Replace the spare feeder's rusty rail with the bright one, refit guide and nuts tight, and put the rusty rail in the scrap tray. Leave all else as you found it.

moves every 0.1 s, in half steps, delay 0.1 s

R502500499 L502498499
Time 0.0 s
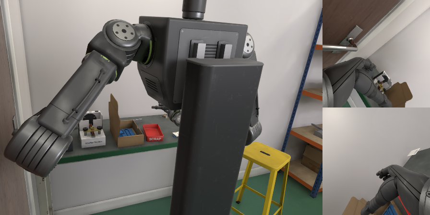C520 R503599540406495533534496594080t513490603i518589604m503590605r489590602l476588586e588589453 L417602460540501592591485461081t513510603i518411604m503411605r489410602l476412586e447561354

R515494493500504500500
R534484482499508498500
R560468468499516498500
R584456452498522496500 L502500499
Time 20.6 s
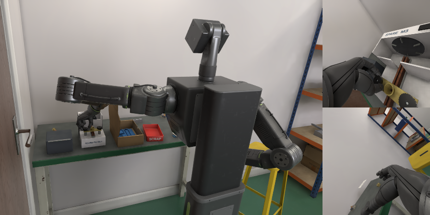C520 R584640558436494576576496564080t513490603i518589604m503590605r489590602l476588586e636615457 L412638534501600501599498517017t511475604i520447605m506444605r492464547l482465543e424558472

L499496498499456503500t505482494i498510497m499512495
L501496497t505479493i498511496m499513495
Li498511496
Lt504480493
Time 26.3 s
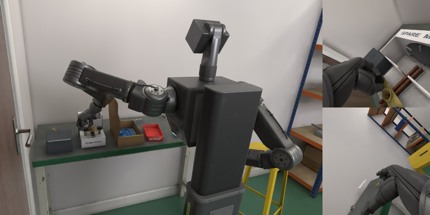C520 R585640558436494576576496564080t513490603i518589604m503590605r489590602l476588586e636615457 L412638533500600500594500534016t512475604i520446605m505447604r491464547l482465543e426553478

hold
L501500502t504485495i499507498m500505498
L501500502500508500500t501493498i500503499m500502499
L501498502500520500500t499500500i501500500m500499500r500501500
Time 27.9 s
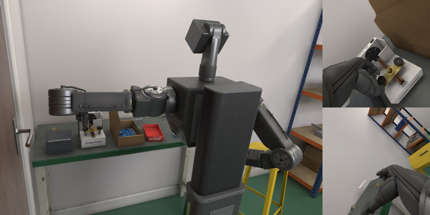C520 R584640558436494576576496564080t513490603i518589604m503590605r489590602l476588586e636615457 L412634533500600497506497400028t512481605i520441605m505441605r492466552l481467548e424569442

L502496504504628498500r500500502l501501502
L504494505504632498500l500500501
L504498505504632498500l500500501
L504504505502632499500r500500501e497504621
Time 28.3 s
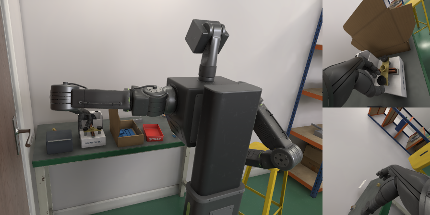C520 R584640558436495576576496564080t513490603i518589604m503590605r489590602l476588586e636615457 L411634533499600499429499430028t512481605i520441605m506440606r492466555l482467550e422568455

L505512502500618500500e502502618
Re501500502 L507520501499592498500e510490606
L504520500498558501500e510484579
L502514499498528501500e509484547
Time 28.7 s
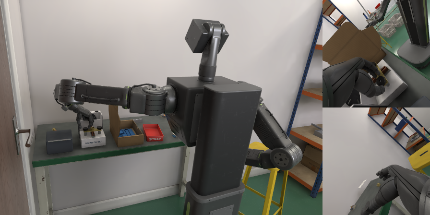C520 R584640558436495576576496564080t513490603i518589604m503590605r489590602l476588586e636615457 L412637534500600500403501478028t512481605i520441605m506441605r492466555l482467550e423567473

hold
Lm500497501
Lm500496501
Lm500495501
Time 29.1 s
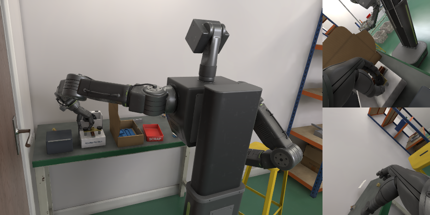C520 R584640558436494576576496564080t513490603i518589604m503590605r489590602l476588586e636615457 L412637534501600500401501485026t512481605i520441605m505444604r492466555l482467550e424566476

L503504496t500495500i500505500m500502501
L503504496499498503500
L503504496499494503500t500495500
L503502496499488503500i500501500m500499501
L501504497499466503500t501488496i499505498m500503498r500500499l500500499e493506461
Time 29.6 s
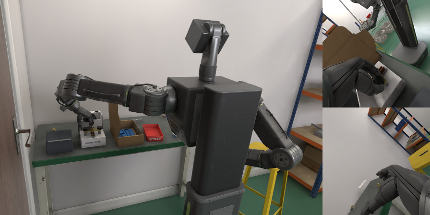C520 R585640558436494576576496564080t513490603i518589604m503590605r489590602l476588586e636615457 L412637534500600500402500482020t512478605i520445605m505446605r492466555l482467550e423566475

L501504497498428501500t503477491i498510496m500508496r500500497l501500498e490512421
L501504497498392501500t504472488i498512495m500511495e489516386
L501502497498368501500l501500498
L501500497501364502500i498513496m499512495r500500498l501500498
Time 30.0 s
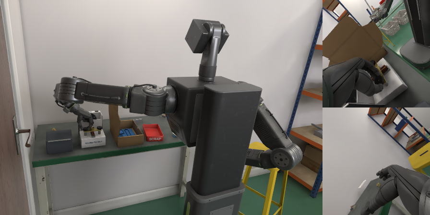C520 R584640558436494576576496564080t513490603i518589604m503590605r489590602l476588586e636615457 L412638534500600499417499444016t511475603i520446604m506446604r492466553l482467548e422568459

L503500496501366502500t506475489r500500498
L504500498503372501500r500500498l500500498
L504500500502378499500
L504500500503384501500t505476490i498515495r500500498l500500498
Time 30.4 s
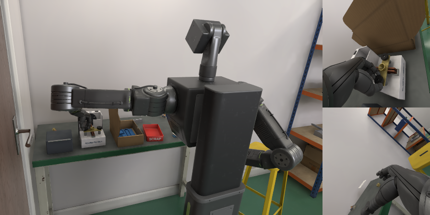C520 R585640558436494576576496564080t513490603i518589604m503590605r489590602l476588586e636615457 L412638533499600497481497402016t512474603i519445605m505446604r492466551l483467546e424569444

L504500500503384501500
L503500501503380501500
L504500503504372503500r500499498l500499499
L502500504504366503500
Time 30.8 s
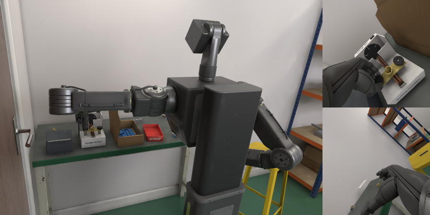C520 R585640558436494576576496564080t513490603i518589604m503590605r489590602l476588586e636615457 L412638533501600497548497412016t512474603i519445605m505447604r492466549l482467544e424569444

L502500504504370503500
L502498504504380503500
L504500503501392502500t503476491i499513496m500510497r499499499l500499499e496488595
Re501500502 L504502505500396500500e504444617
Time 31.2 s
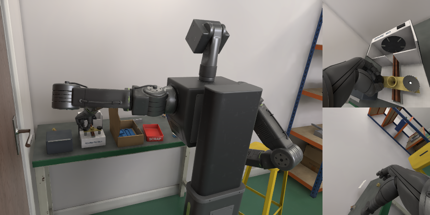C520 R585640558436494576576496564080t513490603i518589604m503590605r489590602l476588586e636615457 L412638533502600500597498476016t513475604i519445605m505447604r492465548l482466543e422568457

L504502503500392500500t502477491m500509496e519408639
L500498500499400503500t503479492i498512496m500510496e528406630
L498498501500432504500t504481493m500510496r500499500
Lt505482494i498511497m500509497
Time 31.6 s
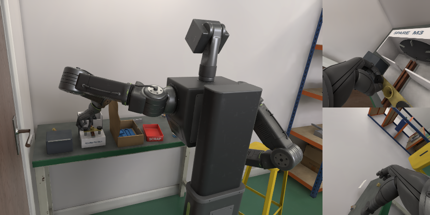C520 R585640558436494576577496564080t513490603i518589604m503590605r489590602l476588586e636615457 L412638534502600500596498527016t511474604i520445605m505447604r491464547l482465543e425554477

L500500500501490502500i499510497
hold
hold
L501498502500512500500t503488497i499505499m500504499e500494496
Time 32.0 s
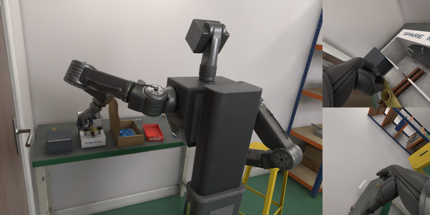C520 R585640558436494576576496564080t513490603i518589604m503590605r489590602l476588586e636615457 L412638534500600500594500535016t512475604i520446605m505447604r491464547l482465543e426554478

L500496500500530500500t500498500i499501500m500501500
L500490500502564499500t500501500i500499500m500499500
L500484500502598499500t499501500i500499500m500499500e479532388
L502480499502620499500t500501500i500498500m500498500e479568355
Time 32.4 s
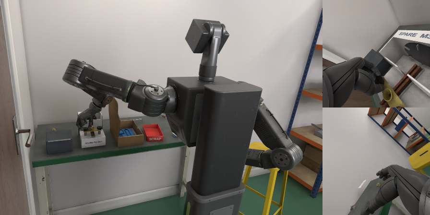C520 R585640558436495576576496564080t513490603i518589604m503590605r489590602l476588586e636615458 L412637534501600500599499513020t512478605i520445605m505446605r491464547l482465543e424554470

L503478496503630501500t500502500i500497500m500498500e489586344
L500482496503630501500m500497499e502576358
L498490496503630501500t500503500m500497500r500502502l500500502e510554385
L498496496503628501500t501502500i500499500r500501502l500501503
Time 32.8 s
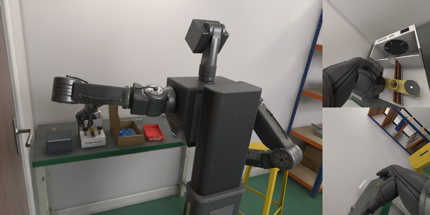C520 R584640558436494576576496564080t513490603i518589604m503590605r489590602l476588586e636616457 L412634533501600498575498434025t511480605i520442605m505442604r491464547l482465543e423567446

L499498498503628501500i500499500m500499501r500502506l501502505
L500498500502624499500r500500504
L501496502502622499500m500499500r500500503l500500503
L499496503504622498500r500500502l500500501
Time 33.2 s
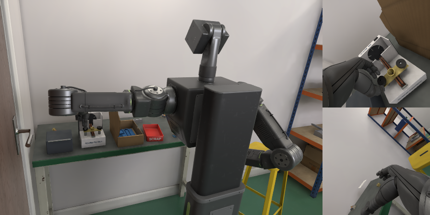C520 R584640558436494576576496564080t513490603i518589604m503590605r489590602l476588586e636616457 L412634533500600497519497402027t512481605i520441605m505441605r491466552l482467548e424569441

L501496502504626498500l500500501
L502496504504630498500r500500502l500500501
L504496505504632498500
L504500505504632498500r500500501l501500501
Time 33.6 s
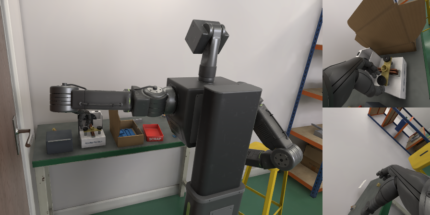C520 R584640558436494576576496564080t513490603i518589604m503590605r489590602l476588586e636616457 L411634533499600498447498415028t512481605i520441605m505441605r491466554l482467549e422568452

L504506503502632499500l501500501e498504624
L505514502499612498500r500501501e505500615
Re500498500 L505522502497582499500e512486601
L504520500498546501500e510482568
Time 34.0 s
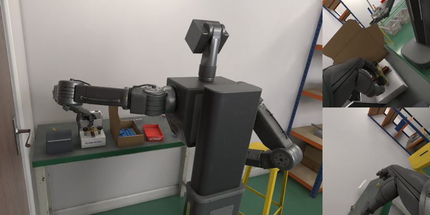C520 R584640558436495576576496564080t513490603i518589604m503590605r489590602l476588586e636615457 L412636534500600500403500476028t512481605i520441605m505440605r491466555l482467550e423568471

Le506484532
Lm500498501
Lm500497502
hold
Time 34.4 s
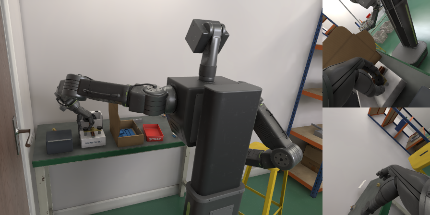C520 R585640558436495576576496564080t513490603i518589604m503590605r489590602l476588586e636615457 L412637534500600500401500485026t512481605i520441605m505443604r491466556l482467550e424566475

Lt500498500i500501500
Lt500494500i500504500m501503501
L504504498498498501500
L504504498498492501500t500495500i500505500m500503501
L504502498499486503500t501494498i499502499m500502499e495508480
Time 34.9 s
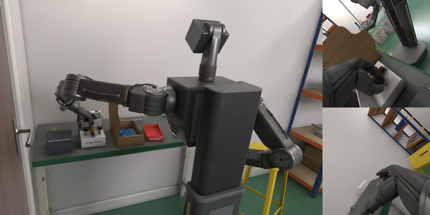C520 R585640558436494576576496564080t513490603i518589604m503590605r489590602l476588586e636615457 L412637534500600500401500484020t512477605i520444605m506446605r491466556l482467550e424566475

L503504496499456503500t502482494i499507498m499506497r500500498l500500498
L503504496499416503500t503473489i498511496m499510495
Re500500500 L501502497498382501500t504472488m499510495r500500497e493512380
L501500497500364500500i498511496l501500498
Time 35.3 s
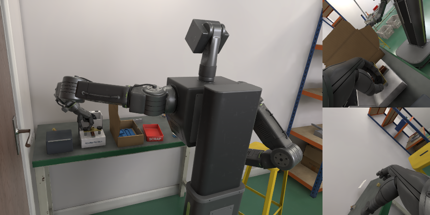C520 R584640558436495576576496564080t513490603i518589604m503590605r489590602l476588586e636615457 L412638534499600499411499455016t511475604i520446605m505447604r492466554l482467548e422567463

L501500497500364500500t505473489i498513496m500512496r500500498
L502500499501366502500r500500498l501500498
L504500500503374501500
L504500500503380501500t505476490r500500498l500500498
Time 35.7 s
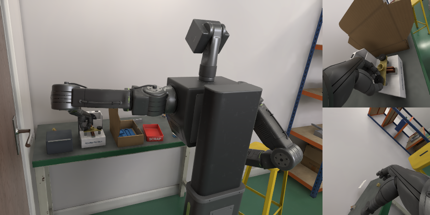C520 R585640558436494576576496564080t513490603i518589604m503590605r489590602l476588586e636615457 L412638533499600497478497403016t512474604i519445605m505446604r492467551l483467546e423569446

L504500500504386500500t504478491i499513496m500511495r500500498
L503500501503384501500t504480492i499512496r500500498l500500498
L503500501503378501500t503482494i499511497m500509497r500499498
L504500503503370501500i498510497l500499498
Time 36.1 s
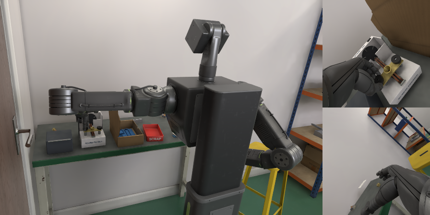C520 R585640558436494576576496564080t513490603i518589604m503590605r489590602l476588586e636615457 L412638533501600497545497411016t512474604i520445605m505446604r492467549l482467544e424569442

L502500504504366503500t503483494
L502500504504372503500i498509497m500508497r500499499
L501500502502382504500l500499499
Re500500500 L504502505501390502500e497468607
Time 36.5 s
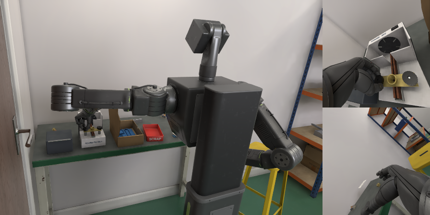C520 R585640558436494576576496564080t513490603i518589604m503590605r489590602l476588586e636615457 L412638534502600500591498458016t512475604i520445605m505447604r492465548l482466543e422568454

L504502505500392500500t504480493m500508497r500499499e509426633
L501500502499390503500t504479492i499510497m500509496e525398647
L498498501499412503500t506477491i498513496m499512495e528416617
L498498501500446504500t506475490i498514496m499513495r499499500
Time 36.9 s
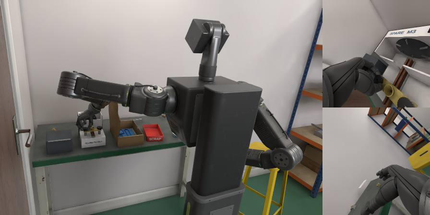C520 R585640558436494576577496564080t513490603i518589604m503590605r489590602l476588586e636615457 L412638534501600500597499526016t511474604i520445605m505446604r492464547l482465542e425555476

L498498501
Li498513496
Lt506476490i498511496m500510496
L500500500500500500500t504479493i499509497m500508497
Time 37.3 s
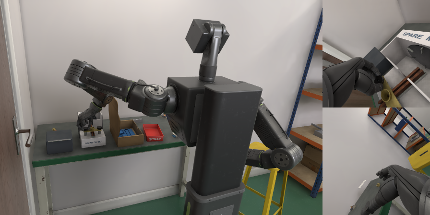C520 R585640558436494576576496564080t513490603i518589604m503590605r489590602l476588586e636615457 L412637534500600500594500535016t512475604i520446605m504448604r491464547l482465542e426553479

L500498500500508500500t502490498i500504499m500503499
L500496500500520500500t499500500i501500500m500499500
L500492500502552499500t500501500i500499500
L502486499502588499500t499501500i500498500m500498500e482524409
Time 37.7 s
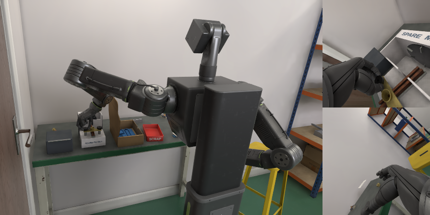C520 R585640558436494576576496564080t513490603i518589604m503590605r489590602l476588586e636615457 L412637534501600500596499528019t512477605i520445605m504446605r491464547l482465542e425553476

L504482498502616499500t500501499i499498500m500498500e479554364
L503478496503628501500t499502499i500496500m500497500e486578348
L500482496503630501500t500503499i500498500m500497499e499580351
L497486495503630501500t500503500m500498500r500502502l500502502e510562374
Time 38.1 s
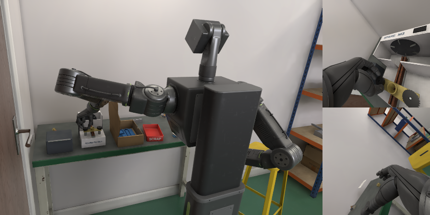C520 R584640558435494576576496564080t513490603i518589604m503590605r489590602l476588586e636615457 L412634534502600499589498455025t512479604i520442605m504443604r491464547l482465542e422564453

L498492496503630501500m501498500r500501502l500502504
L499496498503628501500t501501501i500499500m501499501r500502506l500501503
L500498500502626499500r500500504l501500505
L498498501504622498500
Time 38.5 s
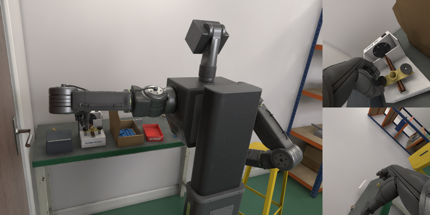C520 R584640558436494576576496564080t513490603i518589604m503590605r489590602l476588586e636616457 L412634533500600497533497405028t512481605i520441605m505441605r491466552l482467546e424569440

L499496503504620498500r500500502
L500496504504624498500
L502496504504628498500r500500502l500500501
L504496503504632498500
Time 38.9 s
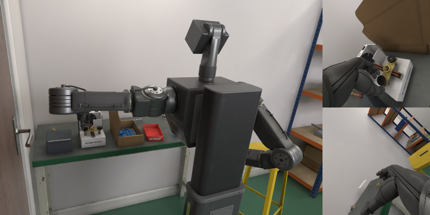C520 R584640558436494576576496564080t513490603i518589604m503590605r489590602l476588586e636616457 L411634533500600498461498408028t512481605i520441605m505441605r491466554l482467549e423568447

L504498505504632498500r500500501
L504504503502632499500
L505512502502620499500r500501501e500502619
Re501498502 L505520502499592498500e509490604
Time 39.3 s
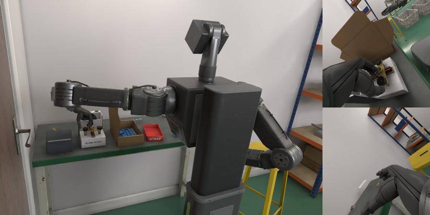C520 R584640558436495576576496564080t513490603i518589604m503590605r489590602l476588586e636615457 L411634533499600500412499453028t512481605i520441605m505441605r491466555l482467550e422569465

L504520500500558500500e511480576
Le507482543
L501504497499510503500m500498500
hold
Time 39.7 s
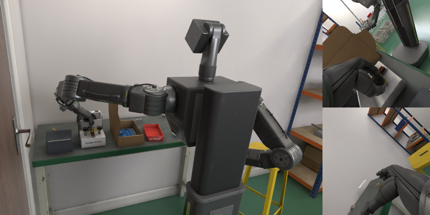C520 R584640558436495576576496564080t513490603i518589604m503590605r489590602l476588586e636615458 L412637534500600501401501485027t512481605i520441605m505443604r491466556l482467550e424566475

Lm501496501
Lm501496502
Lt500494500i500504501m501502502
L504502498498498501500i500504500m500503501
L505504497498494501500t500494500i500505500m500498501
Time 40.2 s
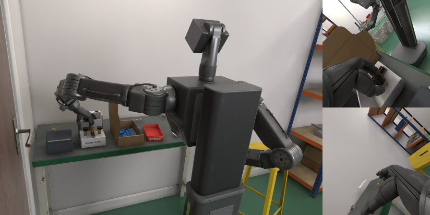C520 R584640558436494576576496564080t513490603i518589604m503590605r489590602l476588586e636615458 L412637534500600500401500485022t513478605i520443606m505444605r491466556l482467550e424566475

L504504498499488503500t500497499i500502499m500501499e495510485
L502502499499466503500t501487496i499506498m500504498r500500498l500500499
L502504499499426503500t503477491i498510497m500509497l500500498
L502502499498390501500t504472488i498513496m499512496r500500497l501500498e489512386
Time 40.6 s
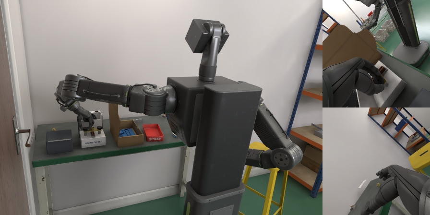C520 R584640558436495576576496564080t513490603i518589604m503590605r489590602l476588586e636615457 L412638534499600499405499468017t512475604i520445605m505446604r491466554l482467549e423567470

L503500496500368500500l501499498
L501500497500364500500t505473488i498514495m499512495r500500498l501499498
L502500499501366502500t506474489r500500498
L502500499503372501500t506477491i498513496m500511496r500500498l500500498
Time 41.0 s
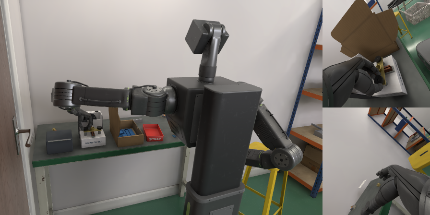C520 R585640558436494576576496564080t513490603i518589604m503590605r489590602l476588586e636616457 L412638533500600497455497411015t511474604i520445605m504446604r491466552l482466546e423568450

L504500500503378501500t505478491m500510496r500500498
L504500500504384500500t505480492i498512496m500509497r500500498l500500498
L505500502503384501500t504481493i498511496m500508497r500499498
L504500503503380501500t504482494i498511497r500499498l500499498
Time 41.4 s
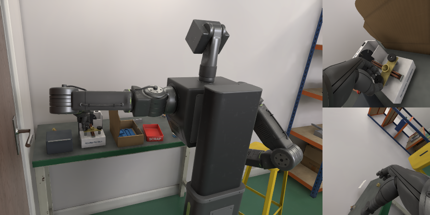C520 R585640558436494576576496564080t513490603i518589604m503590605r489590602l476588586e636616457 L412638533501600498515498401016t511474604i520445605m504446604r492467550l482466545e424569442

L502498504504374503500r500499498
L502498504504368503500
L502498504504370503500r500499499
L501498502502380504500i498510497m500507498
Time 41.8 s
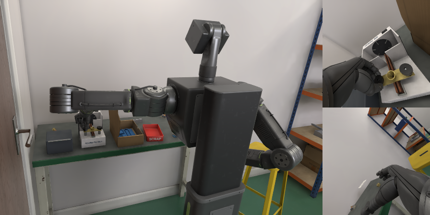C520 R585640558436494576576496564080t513490603i518589604m503590605r489590602l476588586e636616457 L412637534502600499584498445016t512475604i520446605m505447604r492465548l482465543e423568450

L504500503501392502500e496482597
L504502505500396500500e504442617
L502502504498392501500t505482494i499509497m500506498r500499499e519406639
L498498501499400503500e529404632
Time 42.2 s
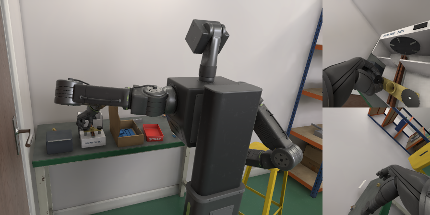C520 R584640557436494576576496564080t513490603i518589604m503590605r489590602l476588586e636615457 L412638534502600501600498506016t511474604i520445605m504446605r492465547l482465543e423561468

L498498501498432505500t506482494i499511497m500508497
hold
hold
L500500500502498499500
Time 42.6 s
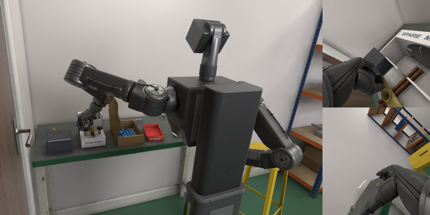C520 R585640558436494576576496564080t513490603i518589604m503590605r489590602l476588586e636615458 L412637534500600500594500535016t511475604i520445605m504446605r492464547l482465543e426553479

hold
hold
L500498500500512500500t503489497i499506499m500504499
L500494500500528500500t501498500i500501500m500501500
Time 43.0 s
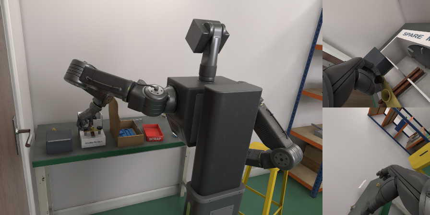C520 R585640558436494576576496564080t513490603i518589604m503590605r489590602l476588586e636615458 L412637534501600500594499534017t512475604i520445605m504447605r492464547l482465543e426553478

L500490500500564500500t500501500i500499500m500499500
L500484500502598499500t500501500i500499500m500498500e480530390
L502480499502622499500t499501500i500498500m500498500e479562351
L503478496503630501500t499501500i500497500m500498500e488586342
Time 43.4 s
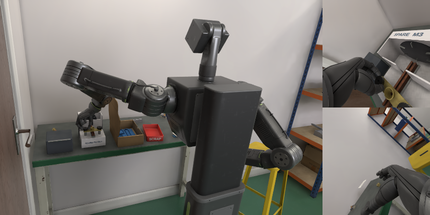C520 R584640558435495576576496564080t513490603i518589604m503590605r489590602l476588586e636615457 L412636534502600499599498486021t512478605i520444605m504444605r492464547l482465543e423557464

L500482496503630501500t500503500m500497500e502578358
L497488495503630501500i500498500r500500501l500500502
L498494496503628501500m501498500r500502505l500501503
L499496498504628500500r500501504l501503504
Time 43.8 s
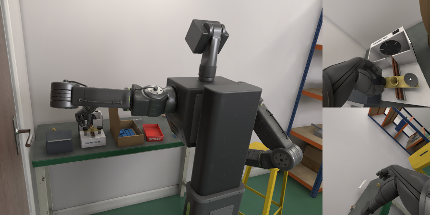C520 R584640558436494576576496564080t513490603i518589604m503590605r489590602l476588586e636616457 L412634533501600498568498427026t512480605i520442605m504442605r492464547l482465544e424568443

L500498500504624498500m501499500r500503504l501502504
L499496503504622498500r500502503l500500503
L499496503504622498500l500500503
L500496504504626498500t501500500r500500502
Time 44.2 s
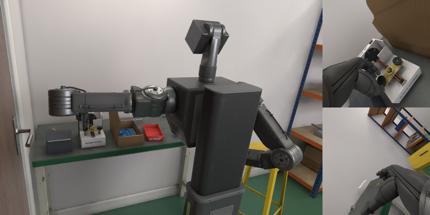C520 R584640558436494576576496564080t513490603i518589604m503590605r489590602l476588586e636616457 L412634533500600497492497400027t512480605i520441605m505441605r492467553l482467548e424569442

L502496504504630498500
L504496505504632498500
L505500502504632498500r500499501
L505506502502632499500e499504622
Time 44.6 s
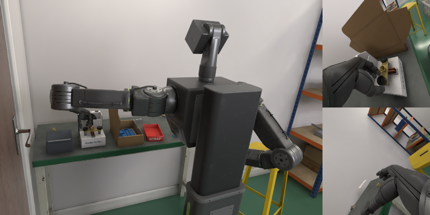C520 R584640558436495576576496564080t513490603i518589604m503590605r489590602l476588586e636616457 L412634533500600499425499434027t513480605i520441605m505441605r492467554l482467550e422568457

L505514502500610500500e504500613
Re499498503 L505522502500582500500r500500501e511484599
L503520501498546501500e511480570
hold
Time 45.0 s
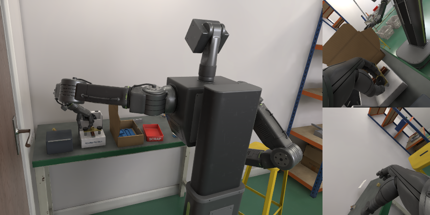C520 R584640558436495576576496564080t513490603i518589604m503590605r489590602l476588586e636615458 L412637534500600500402500482026t513480605i520441605m505442604r492467555l482467550e423567474

L501504497499506503500
hold
Lm500497502
Lt500498500i499502500
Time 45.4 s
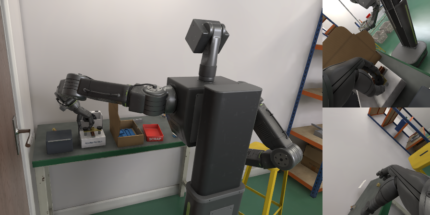C520 R584640558436494576576496564080t513490603i518589604m503590605r489590602l476588586e636615457 L412637534500600500401500485026t513480605i520441605m505443604r492467555l482467550e424566475

Lt500494500i499506500m500502501
L504502498498496501500m500503501
L504502498498492501500t500499500i500501500m500499501
L504502498498486501500t501490497i500504498m500502499r500500499e497508479
